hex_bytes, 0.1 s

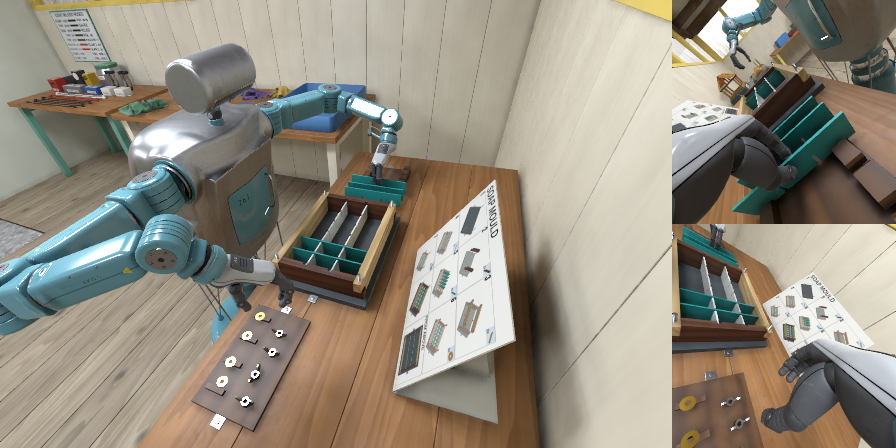R -173 488 377, 0 100 0, 97 0 22, 52, tips 15 13 124, 21 80 125, 4 80 125. L 116 611 1003, -3 100 -8, 37 9 92, 0, tips 15 -39 124, 21 -52 125, 5 -53 125. Base. Camera 660, -4 63 78, 100 7 0

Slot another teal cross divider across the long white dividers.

8008008008008008007588008008008008008008008008008007F275F800800800FFF800800800800800800800800800800800800
